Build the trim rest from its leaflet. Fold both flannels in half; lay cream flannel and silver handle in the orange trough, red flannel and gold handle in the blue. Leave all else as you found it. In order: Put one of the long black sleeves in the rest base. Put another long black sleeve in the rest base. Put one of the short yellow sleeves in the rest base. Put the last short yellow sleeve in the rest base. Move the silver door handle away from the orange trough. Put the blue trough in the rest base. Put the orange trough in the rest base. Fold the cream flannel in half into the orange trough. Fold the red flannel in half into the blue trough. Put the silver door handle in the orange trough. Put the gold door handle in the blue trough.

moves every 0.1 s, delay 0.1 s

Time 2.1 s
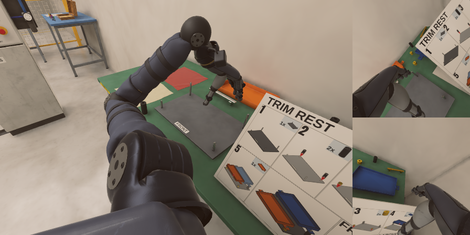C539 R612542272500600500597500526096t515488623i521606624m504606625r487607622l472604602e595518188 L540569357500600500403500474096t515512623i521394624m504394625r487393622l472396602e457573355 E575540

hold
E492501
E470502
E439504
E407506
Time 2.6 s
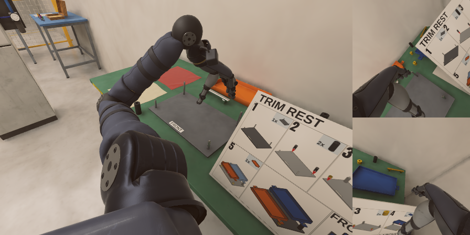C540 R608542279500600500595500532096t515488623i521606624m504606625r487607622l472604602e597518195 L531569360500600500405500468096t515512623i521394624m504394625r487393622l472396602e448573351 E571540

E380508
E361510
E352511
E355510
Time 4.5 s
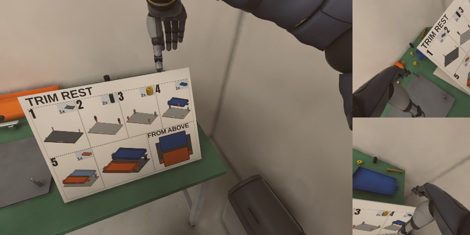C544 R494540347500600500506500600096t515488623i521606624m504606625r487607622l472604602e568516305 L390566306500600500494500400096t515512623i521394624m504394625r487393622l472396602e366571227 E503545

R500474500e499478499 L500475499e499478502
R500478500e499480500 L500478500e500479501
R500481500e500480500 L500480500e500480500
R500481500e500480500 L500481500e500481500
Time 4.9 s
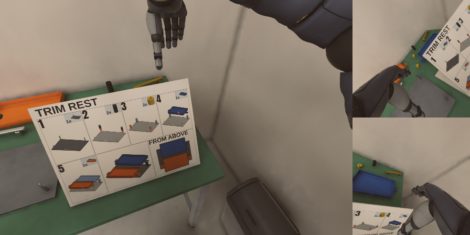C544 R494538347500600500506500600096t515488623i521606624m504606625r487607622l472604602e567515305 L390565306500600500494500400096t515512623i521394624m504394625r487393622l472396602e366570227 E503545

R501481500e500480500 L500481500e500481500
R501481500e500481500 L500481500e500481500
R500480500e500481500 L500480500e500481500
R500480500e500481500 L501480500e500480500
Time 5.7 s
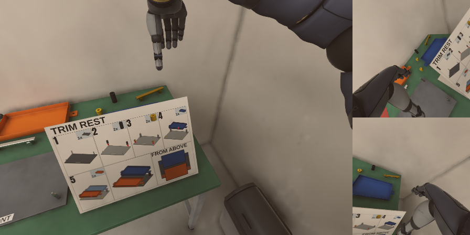C544 R494538347500600500506500600096t515488623i521606624m504606625r487607622l472604602e568515304 L390565306500600500494500400096t515512623i521394624m504394625r487393622l472396602e366570227 E503545

hold
hold
hold
hold
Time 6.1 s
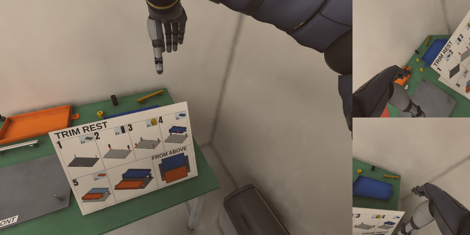C544 R494540347500600500506500600096t515488623i521606624m504606625r487607622l472604602e568516305 L390567306500600500494500400096t515512623i521394624m504394625r487393622l472396602e367571226 E503545

hold
B497500504
B489500517
L500499498 B478499534
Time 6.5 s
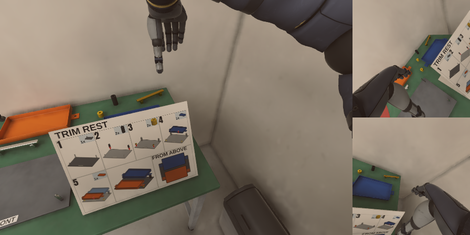C544 R494540347500600500506500600096t515488623i521606624m504606625r487607622l472604602e568516305 L390567306500600500494500400096t515512623i521394624m504394625r487393622l472396602e366571226 E503545

R497498495 L498499494 B468499549
R495497492 B461498559
L498498494 B458497565
B459497564
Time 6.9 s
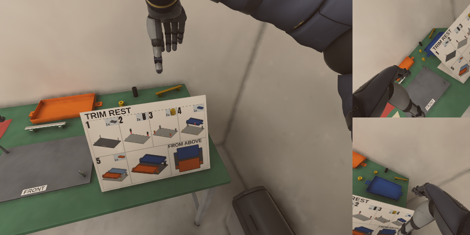C544 R493540347500600500506500600096t515488623i521606624m504606625r487607622l472604602e568516305 L390567306500600500494500400096t515512623i521394624m504394625r487393622l472396602e367571226 E503545

B463498554
B470499543
L503500503 B480499530
B491500514
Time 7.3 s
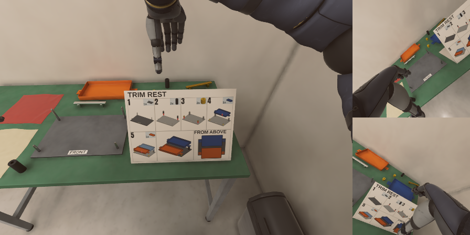C544 R493540347500600500506500600096t515488623i521606624m504606625r487607622l472604602e568516306 L390567306500600500494500400096t515512623i521394624m504394625r487393622l472396602e367571227 E503545

R502501505 L502501505 B503500507
B516500515
B527500529
R499502503 L499501503 B537501541
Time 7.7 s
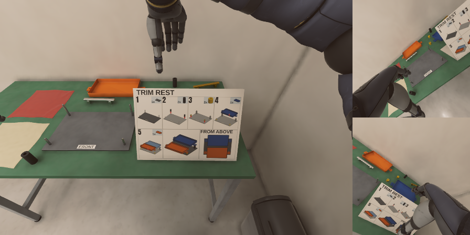C544 R494540347500600501506499600096t515488623i521606624m504606625r487607622l472604602e568516306 L390567306500600501494501400096t515512623i521394624m504394625r487393622l472396602e366571228 E503545

B546502552
L497501501 B554503559
R498501502 L498501501 B559503563
B562504566
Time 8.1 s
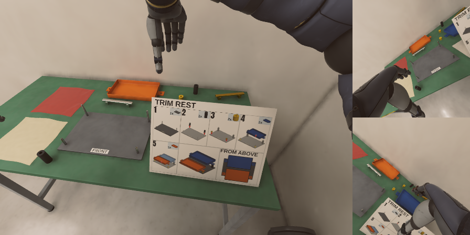C544 R494540347500600500506500600096t515488623i521606624m504606625r487607622l472604602e568516306 L390567306500600500494500400096t515512623i521394624m504394625r487393622l472396602e367571227 E503545

B564504569
B564504568
B561504565
B556503560
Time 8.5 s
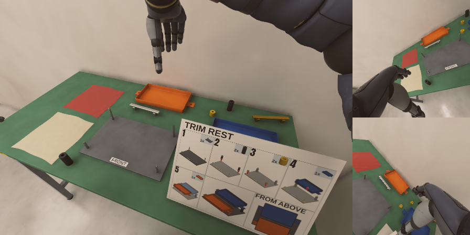C544 R493540347500600500506500600096t515488623i521606624m504606625r487607622l472604602e567516305 L390567306500600500494500400096t515512623i521394624m504394625r487393622l472396602e366571226 E503545

B550503551
B542502543
L501499498 B532501533
R501498497 B520501521
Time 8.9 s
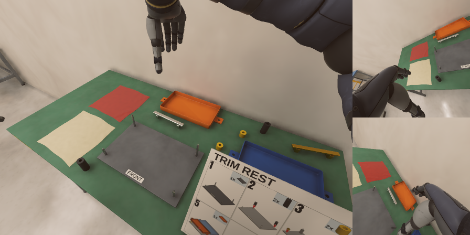C544 R493540347500600500506500600096t515488623i521606624m504606625r487607622l472604602e568516304 L390567306500600500494500400096t515512623i521394624m504394625r487393622l472396602e367571225 E503545

B509501510
R502498495 L502498497
R502498496 L502498497
hold
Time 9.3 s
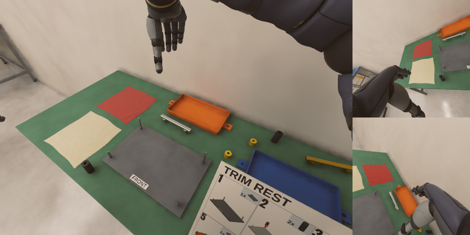C544 R494540347500600500506500600096t515488623i521606624m504606625r487607622l472604602e568516305 L390567306500600500494500400096t515512623i521394624m504394625r487393622l472396602e367571226 E503545

hold
hold
hold
hold
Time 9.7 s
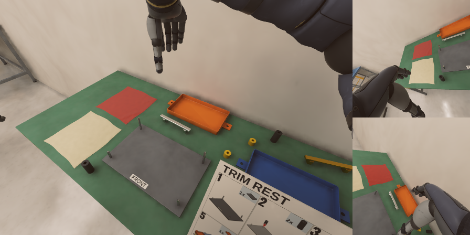C544 R494540347500600500506500600096t515488623i521606624m504606625r487607622l472604602e568516305 L390567306500600500494500400096t515512623i521394624m504394625r487393622l472396602e367571226 E503545

hold
hold
B500500500
Le501504505
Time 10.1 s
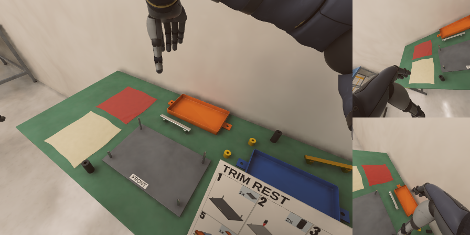C544 R494540347500600500506500600096t515488623i521606624m504606625r487607622l472604602e568516305 L390567306500600500494500400096t515512623i521394624m504394625r487393622l472396602e366571227 E503545

Le502510510
Le502512512
Le502512511
Le503512513
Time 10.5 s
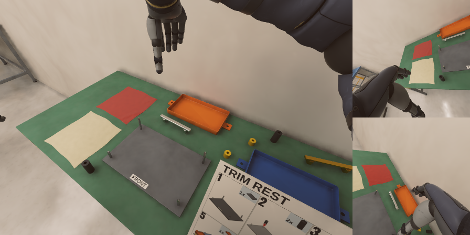C544 R494540347500600500506500600096t515488623i521606624m504606625r487607622l472604602e568516305 L390567306500600500494500400096t515512623i521394624m504394625r487393622l472396602e367575230 E503545

Le504513515
Le504513515
Le505512516
Le506513518
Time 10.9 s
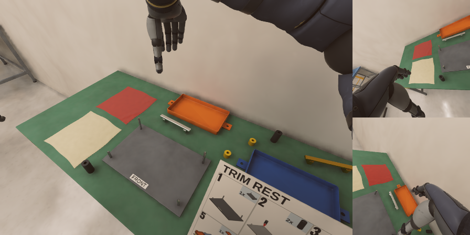C544 R494540347500600500506500600096t515488623i521606624m504606625r487607622l472604602e568516305 L390567306500600500494500400096t515512623i521394624m504394625r487393622l472396602e369580236 E503545

Le506512517
hold
hold
L500500499
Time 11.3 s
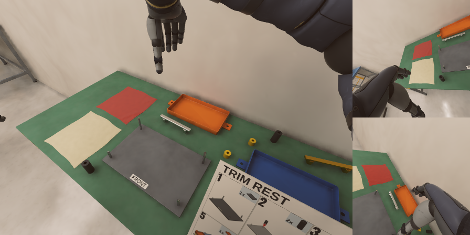C544 R494540347500600500506500600096t515488623i521606624m504606625r487607622l472604602e568516305 L390567306500600500494500400096t515512623i521394624m504394625r487393622l472396602e371585242 E503545

hold
hold
L500500509500493500500t500499500i500501500m500502500r500502500l500501501
L500500519500485500500t500490501i500510501m500510500r500510500l500507504e491480495
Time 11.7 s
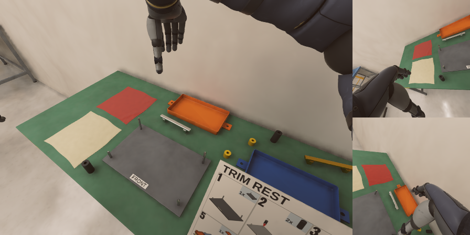C544 R494540347500600500506500600096t515488623i521606624m504606625r487607622l472604602e568516305 L390567306500600500494500400096t515512623i521394624m504394625r487393622l472396602e371585242 E503545

L502503525500479500500t500489501i500513501m500512500r500512500l500508504e487468490
L505507528500475500500t500485501i500514501m500512500r500512500l501508504e487465495
L508514527501473500500t500487500i500512500m500512500r500512500l501509504e491466503
L512523526501472500500t500487500i500511500m500512500r500512500l500507503
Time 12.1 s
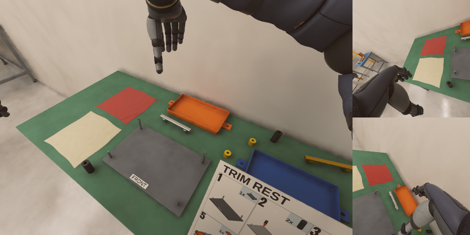C544 R494540347500600500506500600096t515488623i521606624m504606625r487607622l472604602e568516305 L391569316500600499524499403079t515501624i521407625m504405625r488405622l472403606e366572240 E503545

L516533523501471500500t500496500i500501500m500501500r500507500l500507502
L520541519501471500500t501484499i500507500m500504500r500505500l500507501
L523548514501472500500t500498500i500501500m500501500r500503500
L524553509500473500500t500486498i500509499m500507499
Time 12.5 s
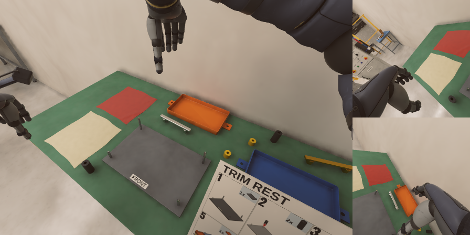C544 R494540347500600500506500600096t515488623i521606624m504606625r487607622l472604602e568516305 L398583326500600500563500422060t515489624i521415626m504413625r488416622l473413610e364552245 E503545

L525555505500476500500t499505500i500500499m500504500e526439560
L525554503501479500500i500499500e532467565
L523550501501482499500e531488559
L519543500500485499500
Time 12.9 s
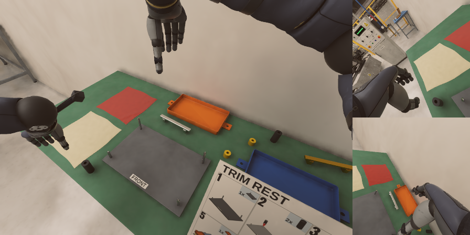C544 R494540347500600500506500600096t515488623i521606624m504606625r487607622l472604602e568516305 L408607329499600500587501450050t515485624i521420625m504419625r488418622l472416610e374525270 E503545

L515533498500488499500e526501539
L511523498501491499500i500501500e522499528
L506512499e513499515
L502504499500499500500e505499505
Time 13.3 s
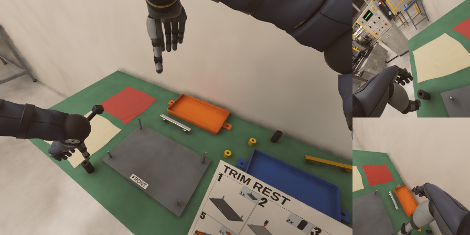C544 R494540347500600500506500600096t515488623i521606624m504606625r487607622l472604602e568516305 L415622329500600500594500467054t515488624i521418625m504419625r488418622l472416610e386524288 E503545

L500500500
hold
L499500500t500496500i500504500m500504500r500504500l500503500
L498508499t500495500i500505500m500505500r500505500l500504500
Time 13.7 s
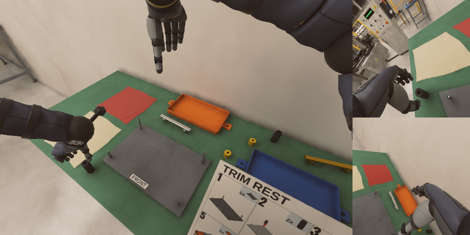C544 R494540347500600500506500600096t515488623i521606624m504606625r487607622l472604602e568516305 L416624329500600500595500468054t515488624i521419625m504419625r488418622l472416610e387524290 E503545

L498517498i500505500m500505500r500505500
L499523498t500496500i500505500m500505500r500505500l500503500
L500524499t500496500i500505500m500505500r500505500l500503500
L500520500i500505500m500505500r500505500l500503500
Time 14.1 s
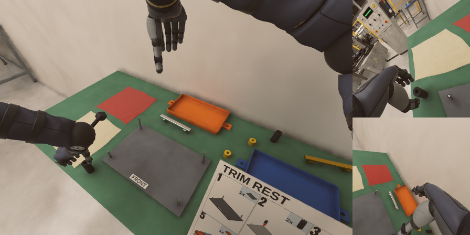C544 R494540347500600500506500600096t515488623i521606624m504606625r487607622l472604602e568516305 L415630328500600500595500468043t515483624i521425625m504425625r488424622l472420610e388528292 E503545

L500514500t500496500i500505500m500505500r500505500l500504500e508504509
L500507499t500496500i500505500m500505500r500505500e505499505
Lt500496500i500505500m500505500r500505500l500504500e501499501
L500500500t500496500i500505500m500505500r500505500l500504500
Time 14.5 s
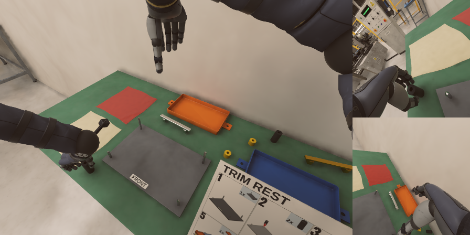C544 R494540347500600500506500600096t515488623i521606624m504606625r487607622l472604602e568516305 L415637328500600500595500468033t515478624i521431625m504431625r488430622l472424610e391530296 E503545

Lt500496500i500505500m500505500r500505500l500504500
Lt500496500i500505500m500505500r500505500l500504500
Lt500496500i500506500m500505500r500505500l500505500
Lt500501500i500501500m500505500r500505500l500505500
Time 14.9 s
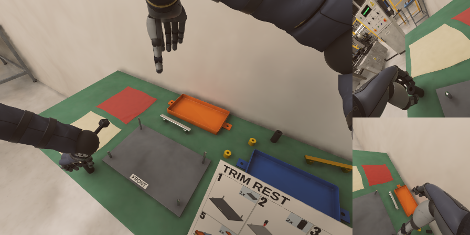C544 R494540347500600500506500600096t515488623i521606624m504606625r487607622l472604602e568516305 L415637328500600500595500468023t515475624i521436626m504437625r488436622l472429610e391530296 E503545

Lt501495499i500503499m500501499r500505500l500511500
Lt501486496i500506497m500502498r500504500
Lt502480495i499509497m500502498
L500498500t501485496i499508497
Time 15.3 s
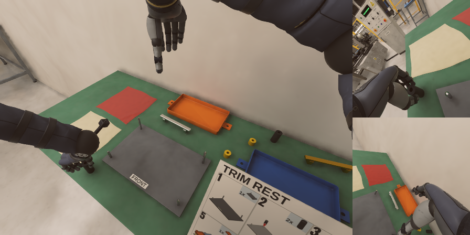C544 R494540347500600500506500600096t515488623i521606624m504606625r487607622l472604602e568516305 L415637328500600500595500468021t515474624i521438626m504438625r488442622l472439610e391530296 E503545

L500489500i499509498m500505499
L500479499i500510497m500506498
L501469499
L500461500t501486497
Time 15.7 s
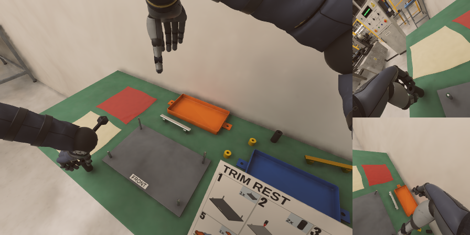C544 R494540347500600500506500600096t515488623i521606624m504606625r487607622l472604602e568516305 L415632328500600500595500468020t515472624i521437626m504438626r488443622l472441610e390527293 E503545

L500458500t501485496m501505498
L500462499t501483496i499511497m501506498
L500477500t501481494i499512496
L500493500
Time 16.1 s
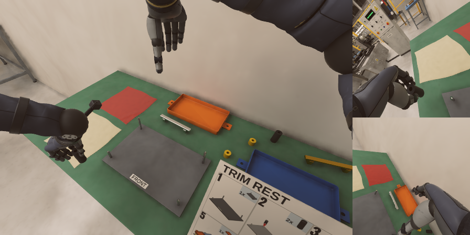C544 R494540347500600500506500600096t515488623i521606624m504606625r487607622l472604602e568516305 L415615328500600500595500468020t515472624i522438626m504438625r488443622l472441610e386518285 E503545

Lm500507497
hold
hold
L500499500
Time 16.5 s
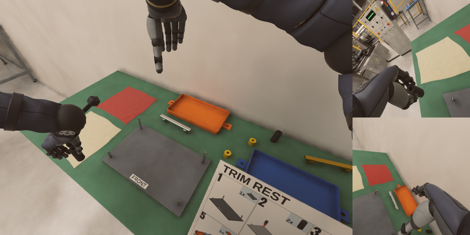C544 R494540347500600500506500600096t515488623i521606624m504606625r487607622l472604602e568516305 L415613328500600500595500468019t515472624i522438626m503438626r488443622l472441610e386518284 E503545

L497497500
L493495501
L488494501
L484492501e491497485
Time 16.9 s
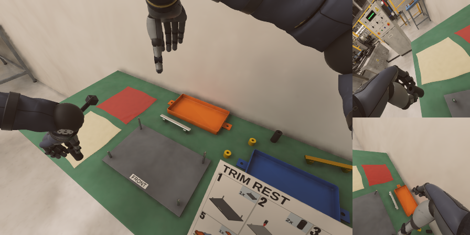C544 R494540347500600500506500600096t515488623i521606624m504606625r487607622l472604602e568516305 L413612328500600500595500468019t515472624i522438626m503438625r488443622l472442610e384517282 E503545

L482491501e490497483
L480490500e487499479
L477489499500501500500e486502476
L475489499e485504474
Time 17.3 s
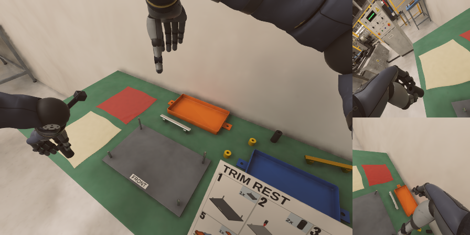C544 R494540347500600500506500600096t515488623i521606624m504606625r487607622l472604602e568516305 L405608329500600500595500468019t515472624i522438626m503438625r488443622l472442610e379517274 E503545

L474490497500502500500e485507472
L475493496500503501500
L477495495500504501500
L480499495500506500500
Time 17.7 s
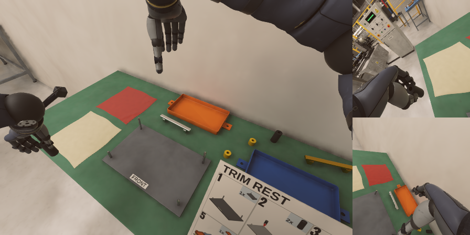C544 R494540347500600500506500600096t515488623i521606624m504606625r487607622l472604602e568516305 L394604328500600500594500465019t515472624i522438626m503438625r488443622l472442610e373520262 E503545

L485504496500509500500e484531472
L492507499500512501500e485543477
L500508502500511501500e488549484
L502507502500508500500e493553488
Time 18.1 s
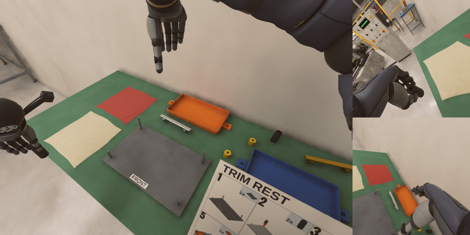C544 R494540347500600500506500600096t515488623i521606624m504606625r487607622l472604602e568516305 L388605326501600500588499452019t515472624i522438626m503438625r488443622l472442610e366534250 E503545

L504505502500506500500e497548491
Re500501500 L507504505501507501500e500527498
L510506506500509501500e500512502
L515506510500513500500
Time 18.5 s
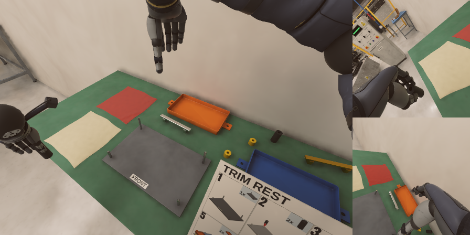C544 R494540347500600500506500600096t515488623i521606624m504606625r487607622l472604602e568516305 L390608328500600500582500442019t515472624i522438626m503438625r488443622l472442610e364552247 E503545

L521508514500517499500e503521507
L527506518500520500500e505524513
L532503521501521500500e506524516
L535500523501521500500t502483495m501508497e508523520
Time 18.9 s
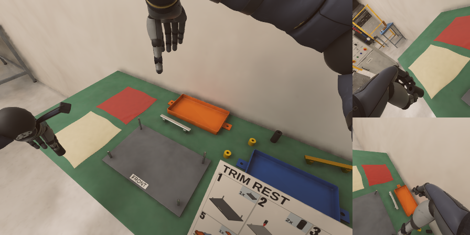C544 R494540347500600500506500600096t515488623i521606624m504606625r487607622l472604602e568516305 L399611334500600499565499424019t515472624i522438626m503438625r488443622l472442610e365561251 E503545

L537497522500522500500e509519522
L536493521500521500500e510515524
L535492520500520499500e510513523
L534490519501519499500e511510523
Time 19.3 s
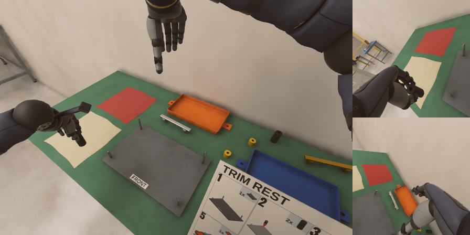C544 R494540347500600500506500600096t515488623i521606624m504606625r487607622l472604602e568516305 L414610344499600499536500407019t515472624i522438626m504438625r488443622l472442610e369570261 E503545

L531489517501517500500e510505522
L528489514500515500500e510501522
L525489512500513499500e510503519
L522490509500511499500e508502515
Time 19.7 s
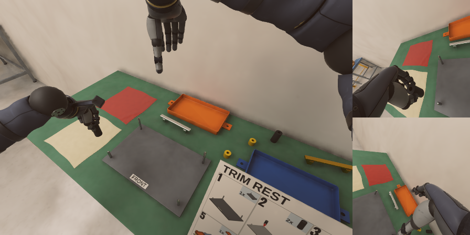C544 R494540347500600500506500600096t515488623i521606624m504606625r487607622l472604602e568516305 L428606351499600500510500401019t515472624i522438626m504438625r488443622l472442610e374573271 E503545

L517492507500509500500e506499512
L512493506501507500500e505499509
L508495504501504499500e504501506
L505497501500502499500e501499503
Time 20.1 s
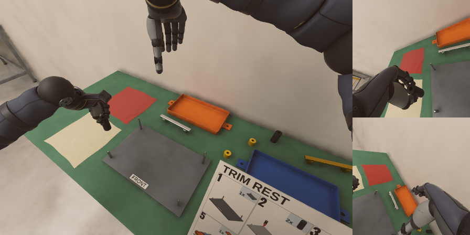C544 R494540347500600500506500600096t515488623i521606624m504606625r487607622l472604602e568516305 L436602355500600500496500400019t515472624i522438626m504438625r488443622l472442610e377574277 E503545

hold
hold
hold
L508502509500503500500
